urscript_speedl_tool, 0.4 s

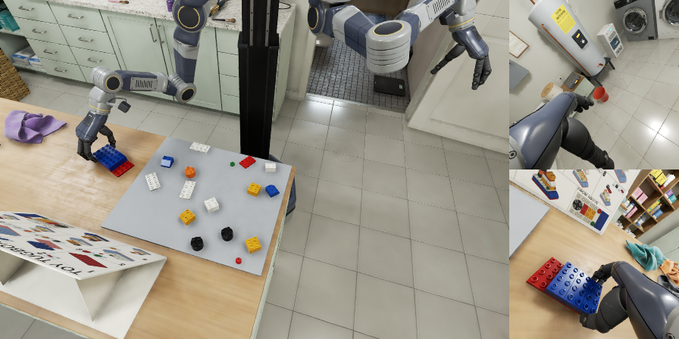R -490 678 647, -1 100 -2, -58 -2 -81, 57, tips 15 10 124, 24 83 125, 6 82 124, -10 42 56, -22 42 51. L 607 443 749, 0 100 -1, -76 0 65, 96, tips 15 12 123, 21 -106 124, 4 -106 125, -13 -107 122, -28 -104 102. Base. Camera 702, 2 76 65, 100 -2 0

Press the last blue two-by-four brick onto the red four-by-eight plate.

speedl(in_tool([0.001, 0.001, -0.025, 0.00, 0.00, 0.00]), a=5) # right
rq_move(141) # right
set_thumb([0.000, 0.000, 0.000]) # right
set_index([0.000, 0.000, 0.000]) # right
set_middle([0.000, 0.000, 0.000]) # right
set_ring([0.000, 0.000, 0.000]) # right
set_little([0.000, 0.000, 0.000]) # right
speedl(in_tool([0.002, 0.000, 0.000, 0.00, 0.00, 0.00]), a=5) # left
rq_move(0) # left
set_thumb([0.000, 0.000, 0.000]) # left
set_index([0.000, 0.000, 0.000]) # left
set_middle([0.000, 0.000, 0.000]) # left
set_ring([0.000, 0.000, 0.000]) # left
set_little([0.000, 0.000, 0.000]) # left
set_base([0.000, 0.000, 0.000])
